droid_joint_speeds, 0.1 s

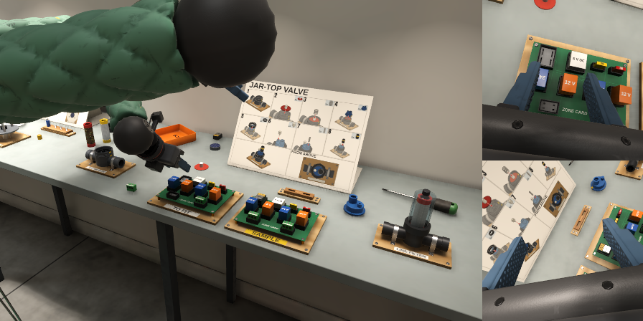R joints 112 52 -110 122 -129 93 104, 783 -302 316, 63 -44 -64, -57 -82 0, 90. L joints 94 -1 -109 110 52 -102 -48, 637 -207 113, 68 24 -69, 34 -94 1, 52. Torso joints 706. Base. Camera 137 -977 577, 62 64 -44, 72 -69 1

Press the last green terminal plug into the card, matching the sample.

[-0.02, 0.00, -0.01, 0.00, -0.02, -0.01, 0.01, 0.19, 0.28, 0.13, -0.35, 0.46, 0.17, 0.14, 0.44, 0.53, 0.011, 0.000, 0.000, 0.00]
